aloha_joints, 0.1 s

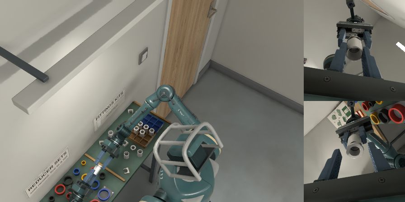R joints 113 16 -135 100 61 27 153, 442 104 218, 1 94 -33, -43 -29 -85, 52. L joints 16 15 5 85 -56 92 -150, 445 149 199, -1 -94 34, 29 32 90, 29. Torso joints 476. Base. Camera -111 683 1764, 29 -55 -78, -83 -55 8
[0.275, 0.259, 0.080, 1.476, -0.983, 1.606, -2.618, 0.26, 1.966, 0.287, -2.365, 1.753, 1.068, 0.479, 2.670, 0.47, 0.476, 0.000, 0.000, 0.000]

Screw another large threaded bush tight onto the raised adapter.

[0.273, 0.321, 0.012, 1.476, -0.915, 1.555, -2.214, 0.22, 1.938, 0.311, -2.330, 1.744, 0.980, 0.463, 2.337, 0.47, 0.475, 0.000, 0.000, 0.000]
